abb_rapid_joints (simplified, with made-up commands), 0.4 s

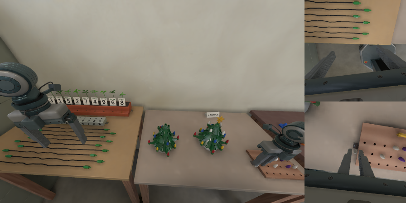R joints 104 105 -117 116 81 -80 23, 325 -617 786, 0 0 -100, -17 -99 0, 21. L joints 137 59 -123 133 112 -82 66, 416 300 1015, 0 0 -100, 0 -100 0, 128. Torso joints 630. Base. Camera 140 -12 1373, 81 -10 -58, -12 -99 0
T_ROB_R: MoveAbsJ [104.4,104.9,-117.2,116.5,80.6,-79.8,23.2], v10, fine, tool0;
T_ROB_R: g_MoveTo 21.4;
T_ROB_L: MoveAbsJ [136.7,59.3,-122.8,133.4,112.3,-81.8,65.8], v10, fine, tool0;
T_ROB_L: g_MoveTo 128.0;
Set_torso [630.3];
Set_base [0.0,0.0,0.0];

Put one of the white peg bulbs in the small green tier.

T_ROB_R: MoveAbsJ [104.1,104.8,-119.2,116.1,79.7,-77.4,23.2], v40, fine, tool0;
T_ROB_L: MoveAbsJ [136.6,59.3,-122.9,133.5,112.2,-81.7,65.9], v10, fine, tool0;
Set_base [0.1,-0.1,0.0];
